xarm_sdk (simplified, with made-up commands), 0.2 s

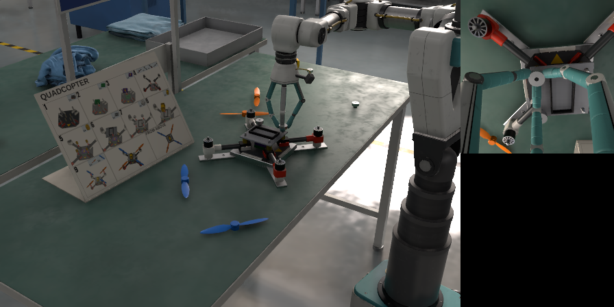R 422 144 87, 0 0 -100, 40 92 0, 18, tips 0 -17 199, 14 7 199, -12 6 199. Base. Camera -512 1300 817, 62 -62 -49, -71 -71 0
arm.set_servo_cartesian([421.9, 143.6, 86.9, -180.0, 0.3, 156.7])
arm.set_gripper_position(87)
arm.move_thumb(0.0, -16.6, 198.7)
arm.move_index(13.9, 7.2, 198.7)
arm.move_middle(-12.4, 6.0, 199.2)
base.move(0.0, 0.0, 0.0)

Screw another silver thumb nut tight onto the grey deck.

arm.set_servo_cartesian([421.4, 142.3, 87.0, -180.0, 0.2, 119.6])
arm.set_gripper_position(14)
arm.move_thumb(0.0, 0.5, 192.8)
arm.move_index(-3.4, -5.8, 190.8)
arm.move_middle(5.3, -8.7, 191.1)
